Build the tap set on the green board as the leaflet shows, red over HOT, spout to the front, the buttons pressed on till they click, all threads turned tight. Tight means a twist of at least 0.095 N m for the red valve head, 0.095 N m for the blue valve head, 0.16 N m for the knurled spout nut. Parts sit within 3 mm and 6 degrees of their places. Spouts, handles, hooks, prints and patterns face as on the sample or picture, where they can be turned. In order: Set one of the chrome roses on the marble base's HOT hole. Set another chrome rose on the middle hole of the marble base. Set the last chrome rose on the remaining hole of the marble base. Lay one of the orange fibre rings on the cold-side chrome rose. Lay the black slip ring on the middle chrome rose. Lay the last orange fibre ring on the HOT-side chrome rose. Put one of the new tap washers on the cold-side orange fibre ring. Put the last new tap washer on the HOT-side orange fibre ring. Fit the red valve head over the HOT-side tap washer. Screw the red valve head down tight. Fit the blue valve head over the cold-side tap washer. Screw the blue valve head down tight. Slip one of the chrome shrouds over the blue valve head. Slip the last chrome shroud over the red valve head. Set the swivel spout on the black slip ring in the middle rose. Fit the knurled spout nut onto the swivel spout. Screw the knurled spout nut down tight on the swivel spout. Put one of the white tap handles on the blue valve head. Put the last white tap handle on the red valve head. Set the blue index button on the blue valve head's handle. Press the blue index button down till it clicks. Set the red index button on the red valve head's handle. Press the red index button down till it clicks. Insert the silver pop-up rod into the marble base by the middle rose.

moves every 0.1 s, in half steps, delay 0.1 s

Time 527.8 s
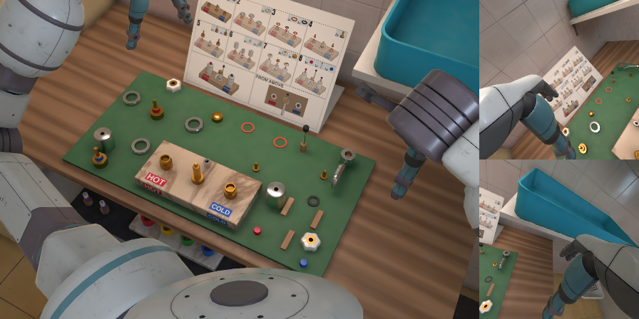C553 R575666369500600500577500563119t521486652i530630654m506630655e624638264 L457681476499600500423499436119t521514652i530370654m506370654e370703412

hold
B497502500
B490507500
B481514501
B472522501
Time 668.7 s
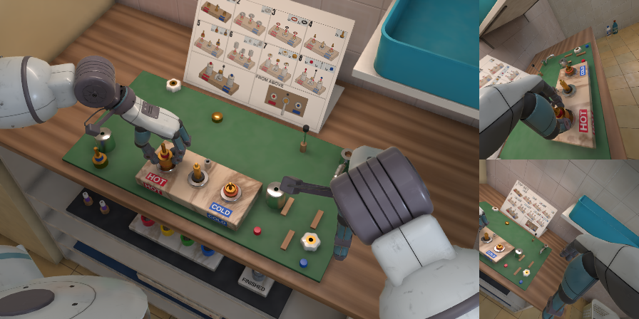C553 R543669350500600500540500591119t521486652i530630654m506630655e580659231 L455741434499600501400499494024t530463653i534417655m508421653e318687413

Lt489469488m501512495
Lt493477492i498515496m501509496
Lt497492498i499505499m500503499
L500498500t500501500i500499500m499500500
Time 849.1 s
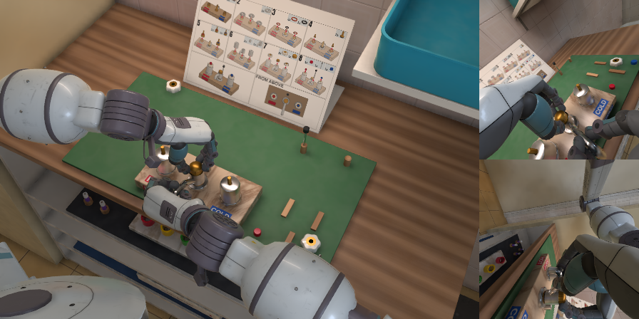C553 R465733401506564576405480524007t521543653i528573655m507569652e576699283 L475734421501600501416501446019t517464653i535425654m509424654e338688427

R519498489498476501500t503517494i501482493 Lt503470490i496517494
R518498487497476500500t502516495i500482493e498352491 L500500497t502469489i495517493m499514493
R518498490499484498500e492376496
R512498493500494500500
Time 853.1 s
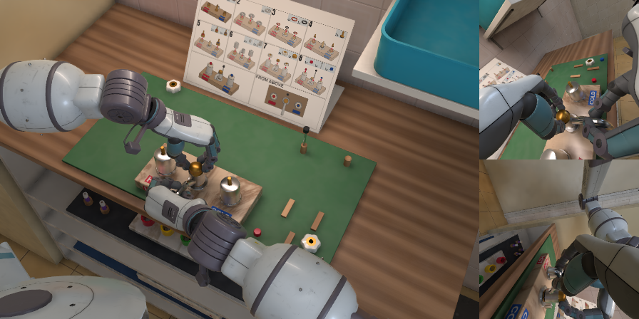C553 R465733401512565575407481532006t522542653i531571654m506567650e573711286 L475734422500600500401500483016t518462653i534423655m509428653e335688425

Lt505474492
hold
R499498498
R505498493500490500500 L500498494500502500500
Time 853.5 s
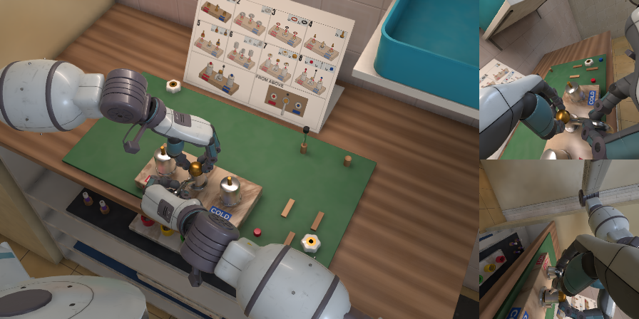C553 R465733402513565575408480533007t522542653i530572654m506567650e573712286 L475734422500600500401500483016t517462653i534423655m509428653e334688425

R511498488500480500500t502522493 L500498494500504500500
R515498487500476500500
R517498486500476500500
R517498486498476501500t502519494i500480492m501496499 Lt504475492m500505497
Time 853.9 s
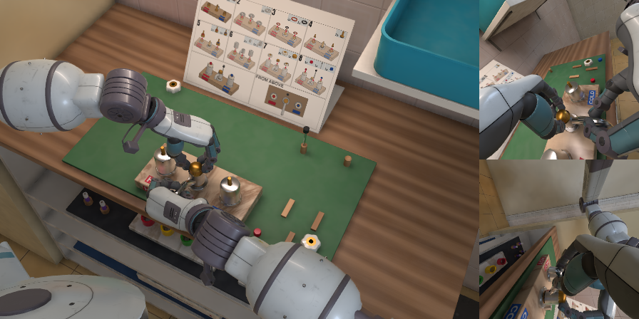C553 R466733401505565576404481523007t522544653i529574655m506568651e576704283 L475734422500600500401500484016t518462653i534422655m509428653e334688425

R518496487498478501500e508376485
R514496491498486501500e502406493
Rt501517494i499480492m500496498e499452498
Rt501516494i498481492m500497498
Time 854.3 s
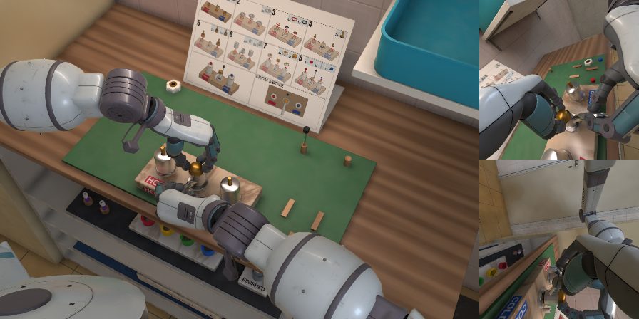C553 R469733400494565576402480509007t523544653i531574655m506568652e578684280 L475734422500600500401500484016t520462653i534422655m509429652e335688425

Rt500515495i498481493 Lt502474491i496522492m500503499
Rt501515495
R498498494500500500500t501518494i500480492 L502498493500504500500
R492498496500508500500 L502500496500512500500
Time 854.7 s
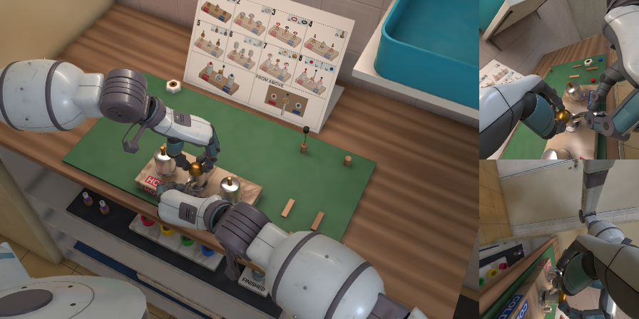C553 R469733400494565576402480509007t522543653i529573655m506568651e578684280 L475734422500600500401500484016t520462653i533422655m508430653e335689425

R486498499500516500500 L502500496498520501500
R482498500500522500500 L502498496498524501500
R479498502501524502500 L502498496499524498500
R478498505501524502500t502520493 L500498494499516498500t501473491
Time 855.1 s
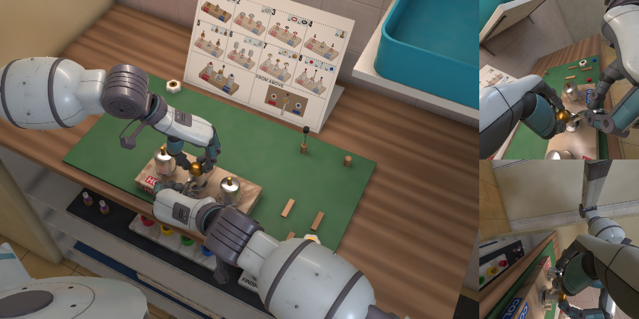C553 R467733400504565576404481521007t522542653i531571654m506568651e576703282 L475734422500600500400500497016t520463653i532422655m508431652e335689425

R478498505501520502500 L500498494500508500500
R484498503500512500500t503522492i498484493
Rt503523492 Lt506479493i498520492m501499500
Rt503524492 Lt508479494
